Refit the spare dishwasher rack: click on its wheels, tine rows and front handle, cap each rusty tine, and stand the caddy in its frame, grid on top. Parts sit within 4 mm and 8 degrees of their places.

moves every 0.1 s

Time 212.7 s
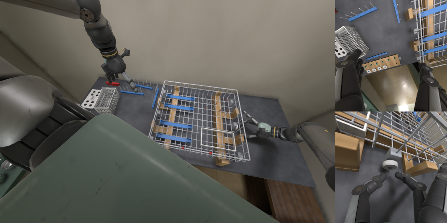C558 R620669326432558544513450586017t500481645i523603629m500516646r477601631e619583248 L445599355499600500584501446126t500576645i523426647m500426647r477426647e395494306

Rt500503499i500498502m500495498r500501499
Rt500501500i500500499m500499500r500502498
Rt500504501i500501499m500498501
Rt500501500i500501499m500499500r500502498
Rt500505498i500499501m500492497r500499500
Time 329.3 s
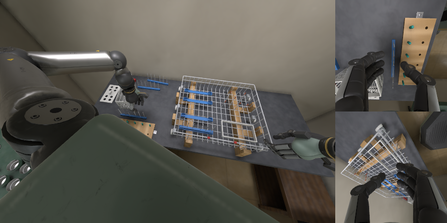C558 R615616284489590541428522434025t500478645i523520647m500521646r477520647e636541186 L450648353500600501481501402035t500530645i523477647m500477647r477476647e386553326

R557500471509512507500 L496513492499492502500t500496499i500503499m500503499r500504499
R556500471509512508500 L497508496t500498500i500500501m500500499r500501500
R554500471509512508500 L499502498t500499500i500499500
R551500473508511508500 Lt500496500i500501500m500501500r500501500
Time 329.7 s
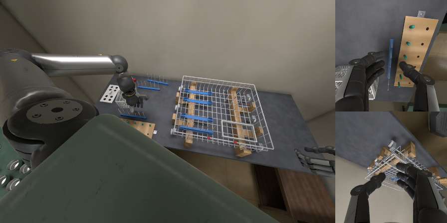C558 R640616272487582556415519451025t500478645i523520647m500521646r477520647e628550163 L449651352499600500484500401033t500528645i523478647m500478646r477478647e386554326

R545500477507509507500 Lt500499500i500499500m500499501r500499500
R535500483506507506500 Lm500498501
R523500488504505504500e495505495 Lt500497499i500501500m500501500r500501499
R511500493e498505498 Lt500499500i500499500m500499500r500499500
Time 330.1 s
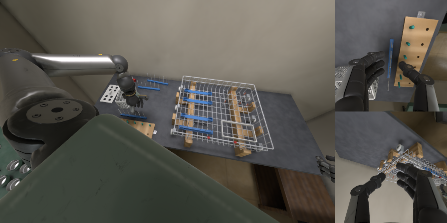C558 R653616266486576563409515461025t500478645i523520647m500521646r477520647e623552157 L449651352499600500484500401031t500526644i523478647m500477647r477478646e386554326

Li500501500m500501500r500501500
R499499499 Lt500496500i500502500m500502500r500501500
Lt500494499i500503499m500503499r500503499
Lt500499500i500499500m500499500r500499500
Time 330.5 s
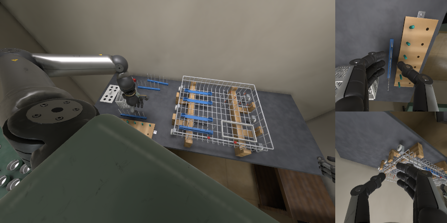C558 R653616266486576563409516461025t500478645i523520647m500521646r477520647e623553157 L449651352499600500484500401026t500523644i523479646m500479646r477479646e386554326

hold
R498499500 L498500500
hold
R498499500 L498500500
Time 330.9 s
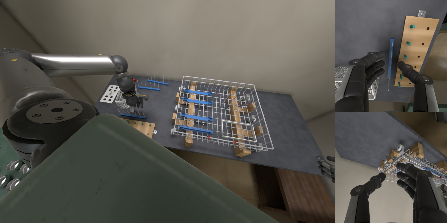C558 R653616266486576563409516461025t500478645i523520647m500521646r477520647e623553157 L449651352499600500484500401029t500524644i523477646m500477646r477477646e386554326

hold
hold
hold
L489504501
L479512504
